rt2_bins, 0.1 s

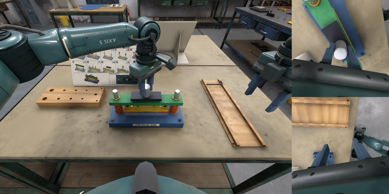R 388 -331 212, -1 0 -100, -97 -26 1, 62. L 497 -2 155, 0 0 -100, -74 67 0, 31. Base. Head 0 43. Camera 112 0 478, 73 0 -68, 0 -100 0

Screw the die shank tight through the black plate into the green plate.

0 128 128 128 128 128 128 111 128 128 128 128 128 87 255 128 128 128 128 128
